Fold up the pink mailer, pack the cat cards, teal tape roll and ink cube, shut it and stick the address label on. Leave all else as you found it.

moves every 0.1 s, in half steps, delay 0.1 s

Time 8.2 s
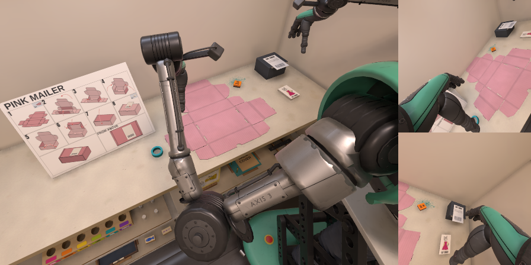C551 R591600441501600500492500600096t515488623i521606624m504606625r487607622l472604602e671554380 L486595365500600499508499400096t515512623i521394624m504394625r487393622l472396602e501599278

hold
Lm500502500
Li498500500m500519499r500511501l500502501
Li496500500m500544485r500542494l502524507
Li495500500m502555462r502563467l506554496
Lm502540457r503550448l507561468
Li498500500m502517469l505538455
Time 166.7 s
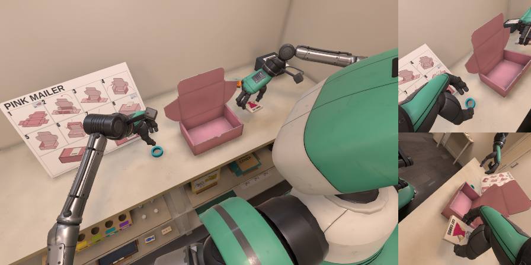C551 R541640400494599512410500457053t515510624i524578626m506580625r490543555l478542551e642595377 L460628353526597503512500401039t515480624i524426625m506426625r490460566l479461560e440604246

R414488440500498500500e440480523
R410496447500498500500e431486523
R408514459500496500500e420496523
R414534476e422506519
R445528489
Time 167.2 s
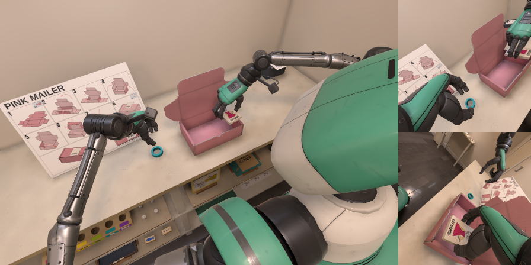C551 R518642389494599512411500455053t515510624i524578626m506580625r490543555l478542551e624593383 L460628353526597503512500401039t515480624i524426625m506426625r490460566l479461560e440604246

R479512499501500502500
hold
hold
R502498499
hold
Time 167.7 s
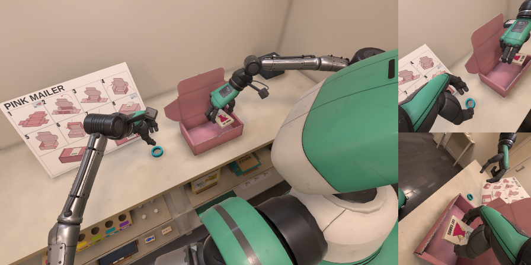C551 R516644388494599512411500455053t515510624i524578626m506580625r490543555l478542551e621593384 L460628353526597503512500401039t515480624i524426625m506426625r490460566l479461560e440604246

R500516500
R503544501
R503566501
R500572500e496526502
R500562500e494520501
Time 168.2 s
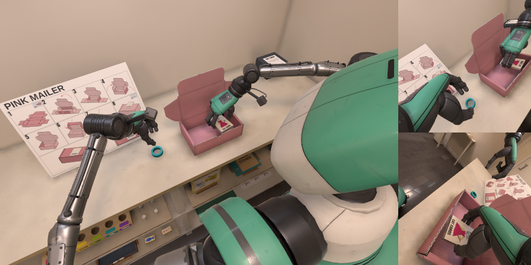C551 R516655389494599512411500455053t515510624i524578626m506580625r490543555l478542551e621598384 L460628353526597503512500401039t515480624i524426625m506426625r490460566l479461560e440604246

R502544499
R502528499
R501526497
R500518500
hold
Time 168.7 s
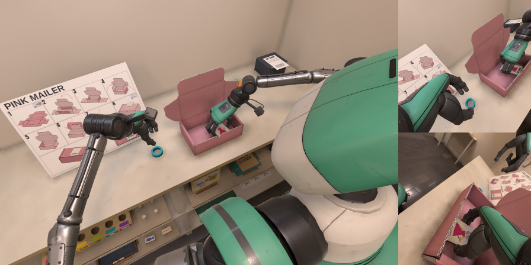C551 R516664389494599512411500455053t515510624i524578626m506580625r490543555l478542551e620601384 L460628353526597503512500401039t515480624i524426625m506426625r490460566l479461560e440604246

hold
R502504499t501514499i500493499m499494499
Rt500505500i500498500m500498500
Rt500499500i500501500m500501500
R500502500t500499500i500502500
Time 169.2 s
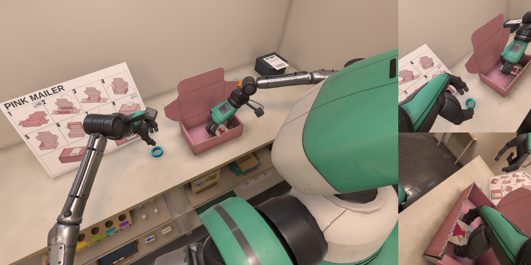C551 R516664389493599512411499455055t515509624i524578626m506581625r490543555l478542551e621602384 L460628353526597503512500401039t515480624i524426625m506426625r490460566l479461560e440604246

Rt500499500i500502500m500502500
Rt500498500i500503500m500503500
Rt500495500i500509500m500506500r500499502l500499501
Rt500495500i500513500m500506500r501497503
Rt500498500i500513499r500498506l501498505
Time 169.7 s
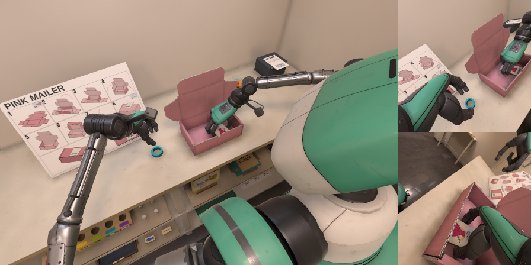C551 R516664389493599512411500455067t515504624i523585626m506587625r490541557l478541552e621602384 L460628353526597503512500401039t515480624i524426625m506426625r490460566l479461560e440604246

R499488498t500501500i500509499r500499504l501499504 L497510504500498504500t500504500i500496500m500496500
R500452500r500500503 L492540515499496512500t500510500i500490500m500490500
R503418501500502500500t500503500i500496500m500496500r500500505l500499505e508462498 L488570529498494519500t500512500i500488500m500489500
R509408504498508501500t500508500i500488501m500490500e516458496 L486584534498492523500
R517420507496514500500t500512500i500486501m500488500e526464494 L486588534497492526500t500504500
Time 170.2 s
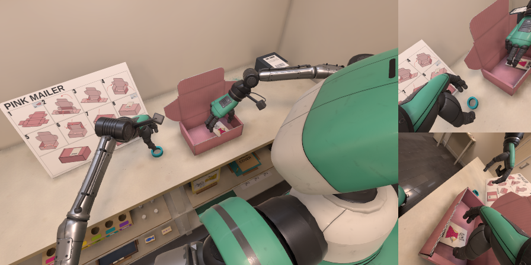C551 R516651389494599512410499457064t515507625i523588625m506584625r490540565l478539559e623596384 L457640358515599503516500401062t515491624i524415625m506415625r490460566l479461560e440608250

R530442512491524500500t500511500i500487500m500494500 L486588534497492526500
R537458515487532502500t500504500i500495500m500495500 L488576530498492523500
R542468517487536502500t500502500i500495500 L493544517
R542470517487536502500t500503500 L496514506
R542472517487536502500t500503500i500498500 L497500499501500502500
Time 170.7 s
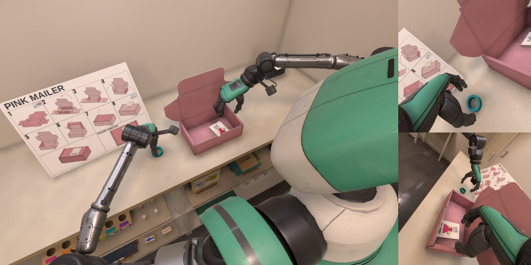C551 R526639392494600504402495483043t515517625i523575626m506575625r490540566l478539560e634592380 L454655364500600502520502402064t515493624i524414625m506414625r490460566l479461560e440614256

R545474518487534500500t501500500
R547480519487534500500t500501500
R549484522487536502500e546492477
R548486520487536502500
R548486520489534501500 L502498499
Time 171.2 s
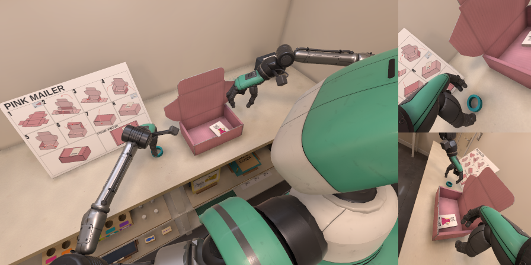C551 R538634397492600494402493516040t515519625i523574626m506574625r490540566l478539560e647590374 L454655364500600502520502402064t515493624i524414625m506414625r490460566l479461560e440614256

R548486520488534499500
R551488521487534500500
R551486521487536502500
R550486520487536502500
R548486520489534501500
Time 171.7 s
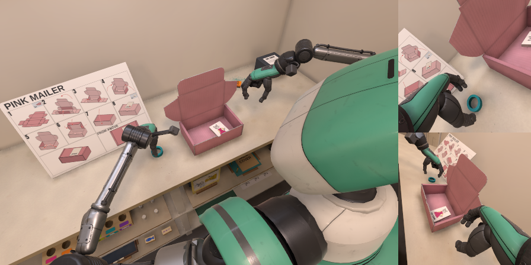C551 R551631402487598486412495547040t515519625i523574626m506574625r490540566l478539560e657592367 L454655364500600502520502402064t515493624i524414625m506414625r490460566l479461560e440614256

R548488520488534499500
R548486520487534500500
R545488518489532501500
R528492511494518501500
hold
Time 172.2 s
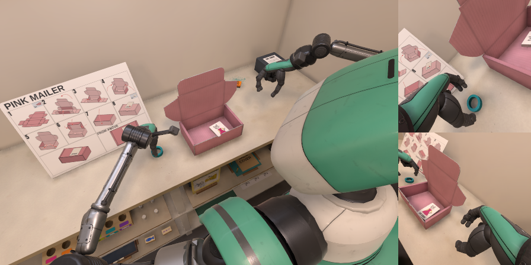C551 R562628406482597481427500569040t515519625i523574626m506574625r490540566l478539560e664594362 L454655364500600502520502402064t515493624i524414625m506414625r490460566l479461560e440614256

hold
hold
hold
L499520503e500498500
L497540504
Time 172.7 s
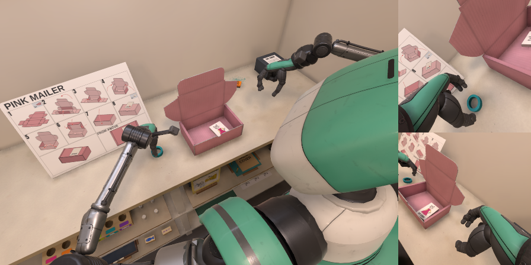C551 R562628406482597481427500568040t515519625i523574626m506574625r490540566l478539560e664594362 L454656364500600502520502402064t515493624i524414625m506414625r490460566l479461560e440614256

L498542501
L500534500
L500530500
L500530500
L500520500
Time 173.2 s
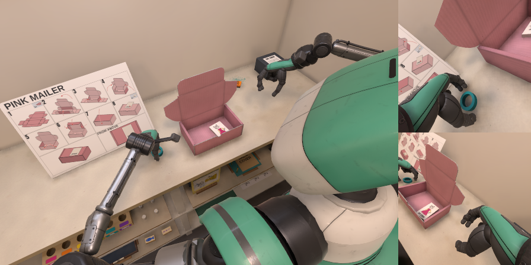C551 R562628406482597481427500568040t515519625i523574626m506574625r490540566l478539560e664594362 L453665364500600502520502402065t515493624i524414625m506414625r490460566l479461560e440616256

hold
L499512498
hold
Lt501495500i500503500m500503500
L499506498t500493500i500505500m500505500
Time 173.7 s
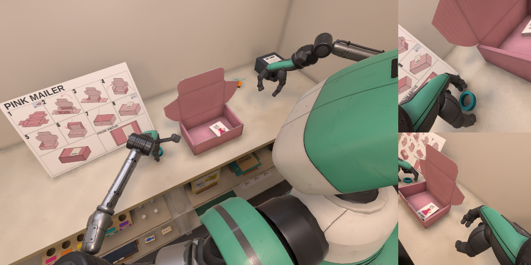C551 R562628406482597481427500568040t515519625i523574626m506574625r490540566l478539560e664594362 L454665364500600501520501402064t515493624i524414625m506415625r490460566l479461560e440616256

L499502498i500505500
Lt500493500i500505500m500505500
Li500505500m500504500
Lt500494500i500505500m500505500
Lt500494500i500505500m500504500
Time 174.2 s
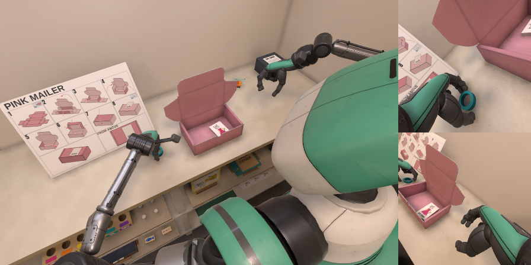C551 R562628406482597481427500568040t515519625i523574626m506574625r490540566l478539560e664594362 L454665364500600502520502402051t514489624i524422625m506423625r490460566l479461560e440616256

Li500505500m500504500
Lt501495500i500505500m500504500
Lt501494500i500505500m500504500
L498500501i500505500m500504500
L498494501i500505500m500504500
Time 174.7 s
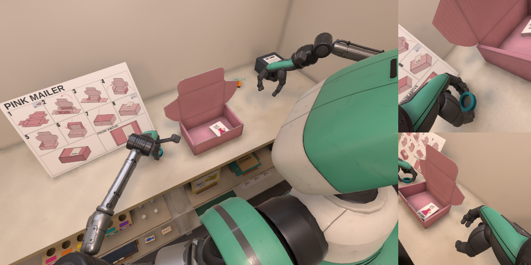C551 R562628406482597481427500568040t515519625i523574626m506574625r490540566l478539560e664594362 L454665364500600502520502402042t515486624i524429626m506429625r490460566l479461560e440616256

L500486500t500499500i499500500m500501500
L500472500t500493499i499503499m500502499r500500499l500500499
L500460500t501486498i499506498m500504498r500500497l500500497
L500454500l501500497
L502456499t501487499i499507499m500505499r500500497
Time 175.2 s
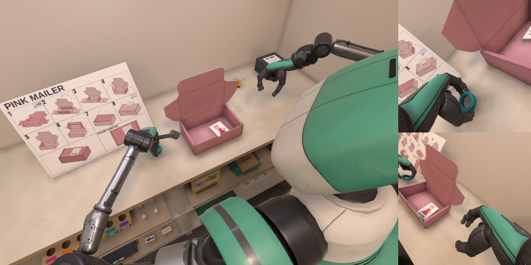C551 R562628406482597481427500568040t515519625i523574626m506574625r490540566l478539560e664594362 L453658364500600502520502402039t515484624i524430625m506430625r490460564l479461557e440614256

L502470499r500500497l501499497
Li499508499
Lm500506498r500500497l500500498
Lr500499497l500500498
hold
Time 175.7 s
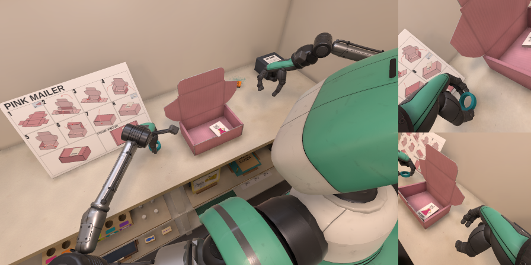C551 R562628406482597481427500568040t515519625i523574626m506574625r490540566l478539560e664594362 L454654364500600502520502402039t515484624i524431626m507430625r490460559l479461554e440613256

hold
L538474496500506500500i499507498m499505499r500499498l500499498
L579450492500512500500
L600436490498514501500t501486498
L601442492497514499500t501484497i499508498m500506498r499499499l500499499e497494539
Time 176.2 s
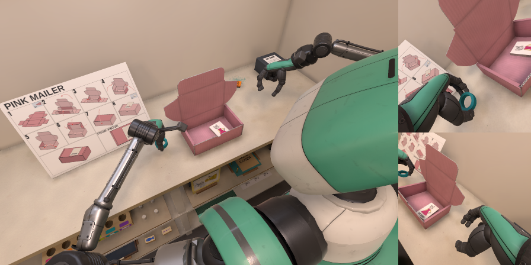C551 R562628406482597481427500568040t515519625i523574626m506574625r490540566l478539560e664594362 L466646362499600502514502401038t515484624i524431625m506430625r490459557l478459551e440613259

L599450506497514499500t501483497i499509498m500507498e498498555
L598466522497516499500t501482497r500498499
L593488547499516498500i499510498
L585512567499514498500t501488498i499507498m500505498
L580522579500514500500
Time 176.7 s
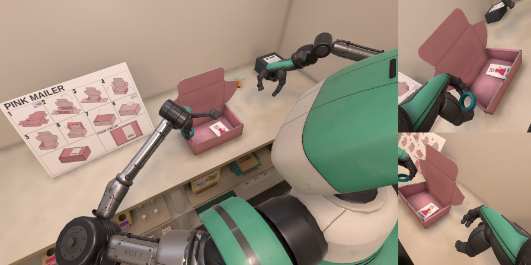C551 R562628406482597481427500568040t515519625i523574626m506574625r490540566l478539560e664594362 L490640370500600500501500400038t515483624i524431626m506430625r490457556l478459551e442616279

L573524575500514500500t501487498
L547516548t501484498i499508499m500506499
L516506519t501483497i499509498m500506498
Lt501482497m500507498
Lt500488498i499507498m500505498
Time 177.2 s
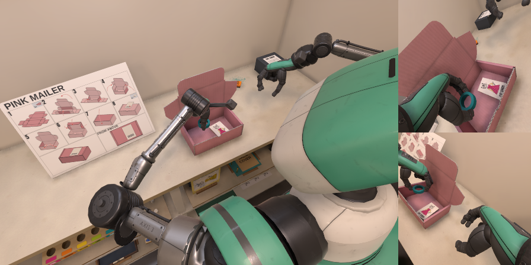C551 R562628406482597481427500568040t515519625i523574626m506574625r490540566l478539560e664594362 L501644381500600500495500400038t514483624i524431625m506430625r490457556l478459551e448619292

Lm500505499
hold
hold
hold
L500500500
hold
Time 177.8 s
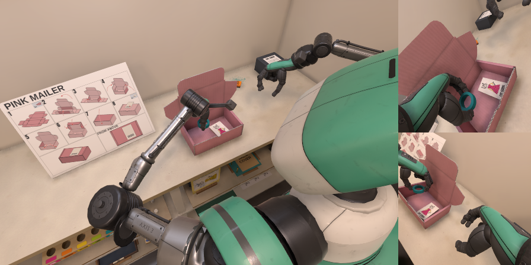C551 R562628406482597481427500568040t515519625i523574626m506574625r490540566l478539560e664594362 L500644381500600500495500400038t514484624i524431625m506430625r490457556l478459551e448619292

hold
L500498500
L500514500
L497544499
L497570499e499520485
L497578499t502487498
L497564499
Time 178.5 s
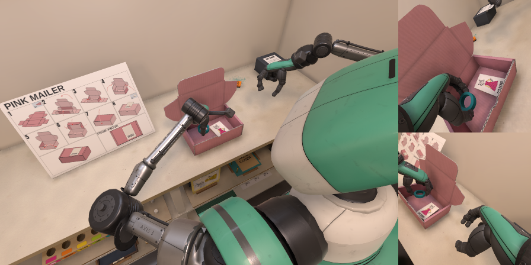C551 R562628406482597481427500568040t515519625i523574626m506574625r490540566l478539560e664594362 L500656381500600500495500400038t514484624i524431625m506430625r490457556l478459551e448623289

L499546498
L499532498
L499526498501502502500
L499518498
L500508500
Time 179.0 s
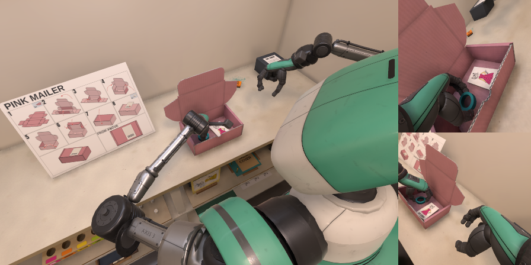C551 R562628406482597481427500568040t515519625i523574626m506574625r490540566l478539560e664594362 L500664381500600501494501400038t515484624i524431625m506430625r490457556l478459551e448627287

hold
Li500507499
Lt501486498m500506498
L500502500t501493499i500504499m500503499
L500504500t499500500i499500500m500500501
Lt500501500i499499500m500499500
Lt500501500i499498500m500498500
L501502497t500502500i500498500m500498500
Lt500503500i500497500m500497500
L500502500t501508500i500489500m500490500r500502504l500501503
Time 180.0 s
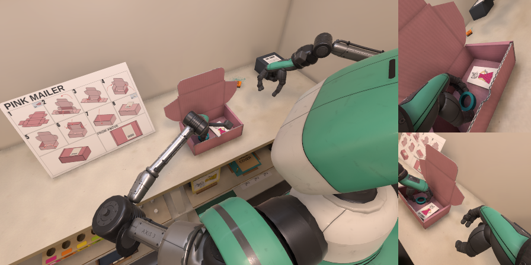C551 R562628406482597481427500568040t515519625i523574626m506574625r490540566l478539560e664594362 L500665381500600501494500400043t514485624i523428626m506427626r490457556l478459551e448627288

Lt501509500i500487499
Lt501509500i500489499r500502507l501502506
Li500498500m500499500l500501504
Lt500509500i500498500m500495500l500500502
Lr500500502l500500502
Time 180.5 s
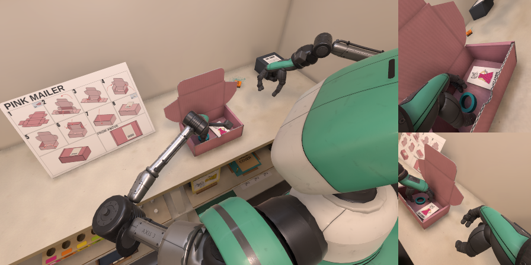C551 R562628406482597481427500568040t515519625i523574626m506574625r490540566l478539560e664594362 L500665381500600500494500400062t515494624i523415625m506418625r490459563l478461557e448627288

Lt500506500m500494500r500500502
Lt500501500r500500502l501501503
Lt500497500i500501500m500499500
Lt500490501i500504501m500504500l501500500
Lt500484500i500507500m500508499r500500497l501500497
L500500500t501480500i500508500m500509499
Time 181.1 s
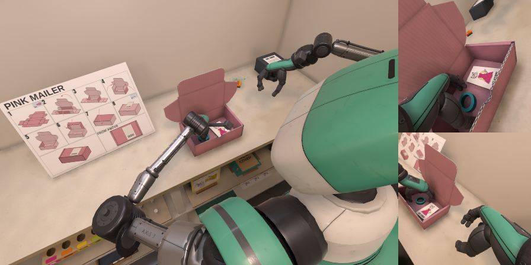C551 R562628406482597481427500568040t515519625i523574626m506574625r490540566l478539560e664594362 L500665381500600500494500400066t515497624i524416625m506415625r490460566l479461559e448627288

R499502503t500499500i500501500m500502500 L500498500t500498500i500497500m500497500r500500501l500500501
R488514530511494495500t500493500i500507500m500507500 L501470502i500494500l500500502
R477528565521486489500e465484533 L500432500500498500500t500501500i500502500m500501501
R467538586529482487500 L492410493501498497500t500496500i500505500l500500501
R465540591531480487500 L480412483500498496500t500490500
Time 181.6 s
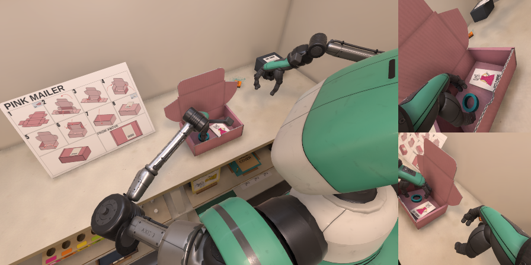C551 R559632415488599489423497564052t515513625i523581626m506581625r490540566l478539560e657592367 L500656381500600500495500400056t515489625i524419625m506418625r490460566l479461559e447623289

R467544590533480486500 L461432466500496491500t500495500i500505500m500505500
R467542590533480486500 L439452450499492489500t500496500i500505500m500505500e469470430
R467542590534480487500 L429468439500492487500i500502500m500502500
R467542590534480487500e437506534 L427468436500492487500t500492499i500503500m500504499r500500499l500499499
R470544591533480486500e435506531 L427468436500490487500t500500499i500501500m500501500r499500500l500499500
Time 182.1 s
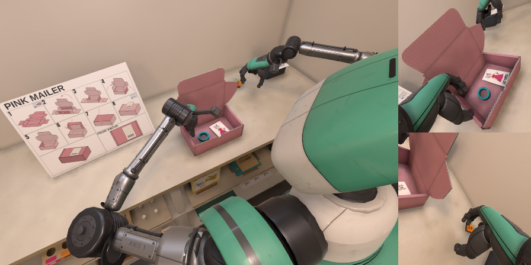C551 R551643440500599516412492547054t515512625i523581626m506581625r490540566l478539560e642593377 L487642370508600501500501400042t515482625i524425625m506425625r490460566l479461560e441615271

R470542591533480486500e433510527 L427468438500490487500t500501500
R468542592534480487500 L426466441500492487500t500502500r500500501l500500501
R468542588532480488500 L425466444500492487500
R479530560522486491500 L419464460500490487500
R491514527512494496500 L416462480500490487500
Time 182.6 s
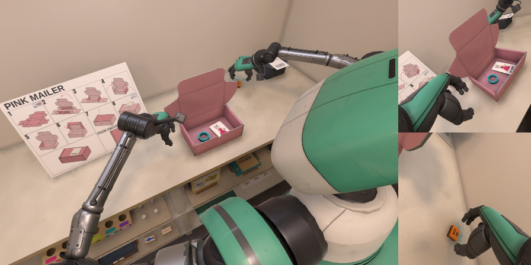C551 R543653464507590542404494529054t515512625i523581626m506581625r490540566l478539560e625598383 L468633355520598502508501400040t515481624i524426625m506426625r490460566l479461560e440606248

L442472491500494491500
L476486496500498496500
hold
hold
hold
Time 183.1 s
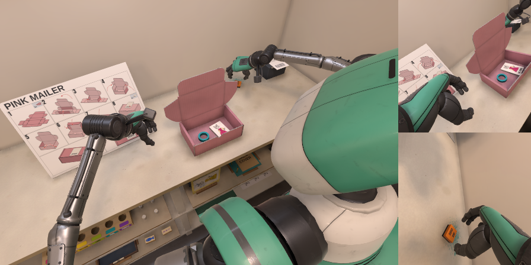C551 R543654466507589545404494527054t515512625i523581626m506581625r490540566l478539560e624598383 L459628353526597503512500401039t515480624i524426625m506426625r490459566l479461560e440605246

R500498500
hold
L502502499
hold
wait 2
R501520502500502500500
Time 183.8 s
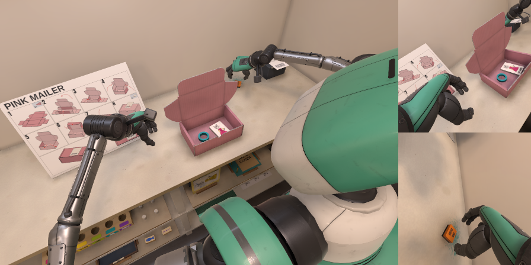C551 R543654466507589545404493528054t515512625i523581626m506581625r490540566l478539560e624598383 L459629353526597503512500401039t515480624i524426625m506426625r490459566l479461560e440605246

R502538504500506500500
R502544504
R504534503
R503532501
R502528499e494504501
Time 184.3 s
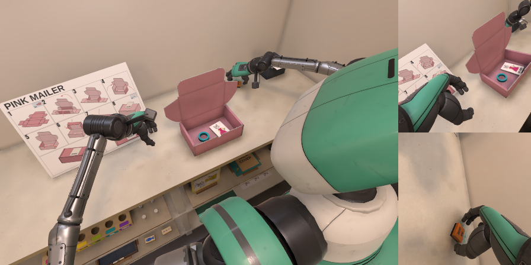C551 R544664467508589545405494530054t515512625i523581626m506581625r490540566l478539560e623602384 L459629353526597503512500401039t515480624i524426625m506426625r490459566l479461560e440605246

R499518498e494500501
R502512499
Rt502500500i501500500
Rt503500500
Rt503505500i501497500m500497500
R501508502t502506500i501495500m500495500
R501504502
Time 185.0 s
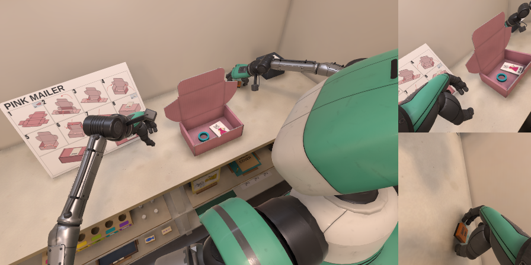C551 R543665466508589545405493530053t513512624i523581625m506580625r490540566l478539560e622602384 L459629353526597503512500401039t515480624i524426625m506426625r490459566l479461560e440605246

Rt502505500m500495500
R504504498t501504500i500495500m500495500
R504504498t501504500i500495500m500495500
R502504499499502498500t501504500i500495500m500495500 L500498500
Rt501504500i500495500m500495500
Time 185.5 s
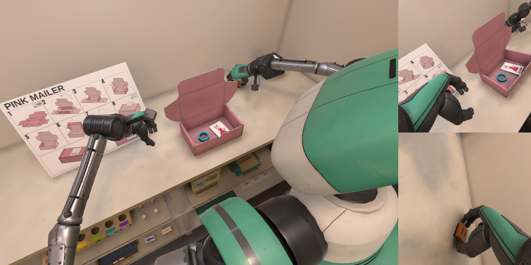C551 R543664466508589545405493530040t514519624i523577626m506572625r490540566l478539560e622601384 L459629353526597503512500401039t515480624i524426625m506426625r490459566l479461560e440605246

Rt501504500i500495500m500495500
Rt500499500i500494500m500501500
Ri500494500m500501500
R504498500i501494500
R504488500i501493500
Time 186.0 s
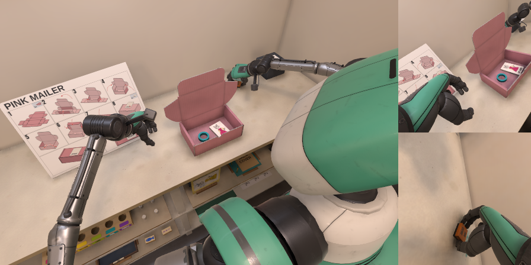C551 R543664466508589545405493531037t515520624i523573626m506571626r490540566l478539560e622601384 L459629353526597503512500401039t515480624i524426625m506426625r490459566l479461560e440605246

R502474499i500493500
R498460501i500493499
R500454500t501507499i499496499m500497499l501501499
R502454499t502515497i499495498m500494498r500500497l501501498
R500470500t502521495i499493497m500492497l501500497
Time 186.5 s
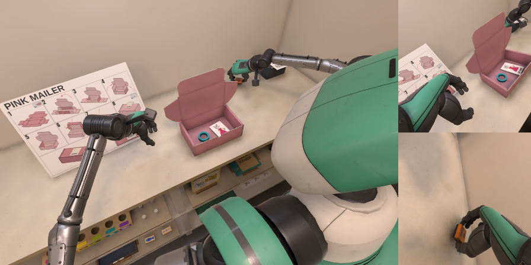C551 R544656466509589545405494531033t514519624i524567626m506569625r490540566l479539559e624598383 L459629353526597503512500401039t515480624i524426625m506426625r490459566l479461560e440605246

Rt502518496i499491497r500500497l501500497
Ri498489497m500493498r500500497
Ri498488497r500500497l500500498
R503494492500498500500r500500497l500500498
R511476459500490500500
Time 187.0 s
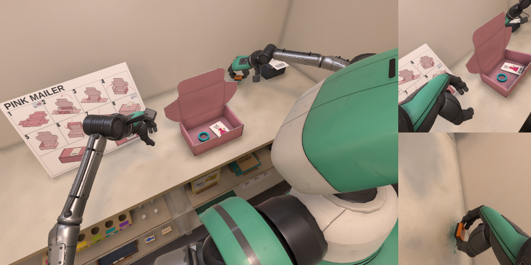C551 R543654466509589545405494531029t514523624i524568626m506566624r490540561l479539555e624597383 L459629353526597503512500401039t515480624i524426625m506426625r490459566l479461560e440605246

R521456422502482499500t502516497r500501497l500501498e573472481
R528444403501478497500e586468470
R528444396499476498500
R527442397499476498500r500501498l500501498
R528448399498476496500
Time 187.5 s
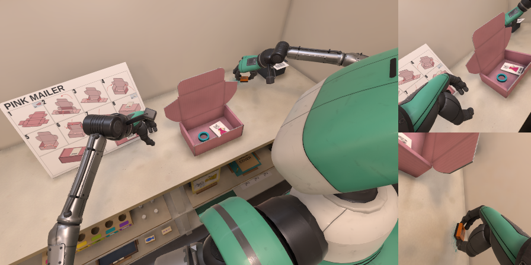C551 R549642446502588547401495514029t514522624i524568626m506566624r490541558l479540553e644592376 L459629353526597503512500401039t515480624i524426625m506426625r490459566l479461560e440604246

R526444400498476496500
R526444400498476496500t503517496r499502499l500501499
R519448396497474499500
R504458397497474499500
R471488407498474496500e503488496
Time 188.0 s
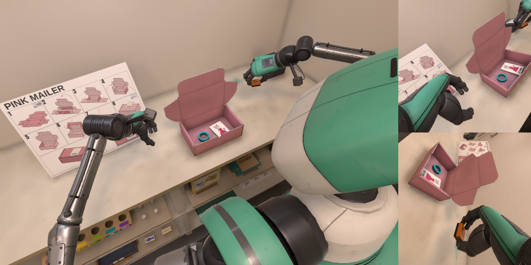C551 R554629420493588546400496493029t515522624i524568626m506566624r490543556l478542551e658592367 L459629353526597503512500401039t515480624i524426625m506426625r490459566l479461560e440604246

R436518422498474496500e472484521
R415534433498474496500e453488535
R410542438499476498500e437494540
R411538439500476500500e432492539
R412540437500476500500e425496538
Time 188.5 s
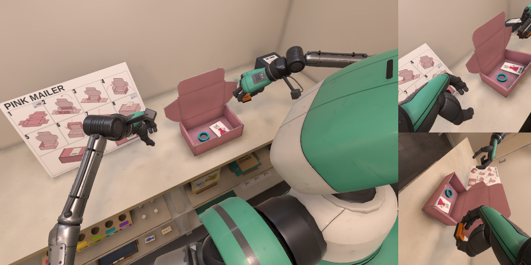C551 R535635401486589544404499471029t515522624i524568626m506566624r490543556l478542551e645589375 L459629353526597503512500401039t515480624i524426625m506426625r490459566l479461560e440605246

R413542438499476498500e420500536
R418536443499478498500e423500530
R448526463500486500500e448502517
hold
R499498498
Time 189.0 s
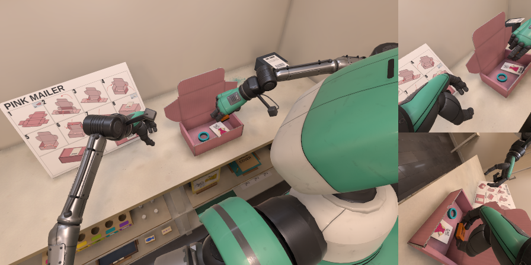C551 R517643388480589540411501455029t515522624i524568626m506566624r490543556l478542551e630589381 L459629353526597503512500401039t515480624i524426625m506426625r490459566l479461560e440605246

hold
R500504500
R501526502
R503550501
R503560501
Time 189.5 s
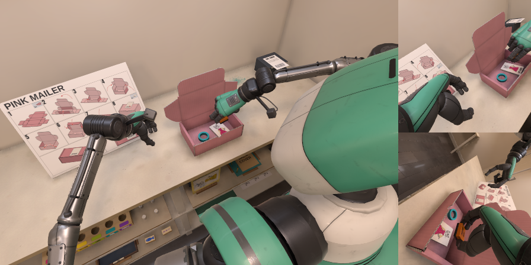C551 R517647388480589541411500455029t515522624i524568626m506566624r490543556l478542551e630591381 L459629353526597503512500401039t515480624i524426625m506426625r490459566l479461560e440605246

R503558501
R500544500
R500530500
R500522500e496502502
R501520497
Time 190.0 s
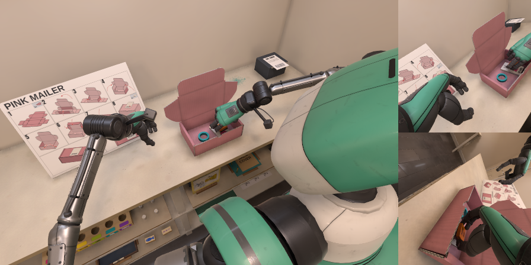C551 R517659388480589540411500455029t515522624i524568626m506566624r490543556l478542551e629595382 L459629353526597503512500401039t515480624i524426625m506426625r490459566l479461560e440605246

R502512499m500496499
hold
R501510502
hold
Rt501513497i499492498m500498500
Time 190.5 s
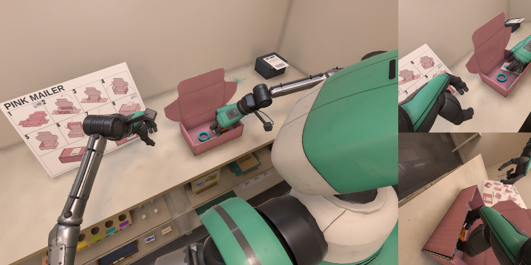C551 R517660388479589541411499455030t516521624i524567625m506565623r490543556l478542551e629595382 L459629353525597503512500401039t515480624i524426625m506426625r490459566l479461560e440605246

R501510502t500505499i500497499m500499500
R501512502t500499500i500501500m500501500
R501508502i500502500m500502501
Rt500499500i500503500m500503501
R501504502t500499500i500503500m500504502
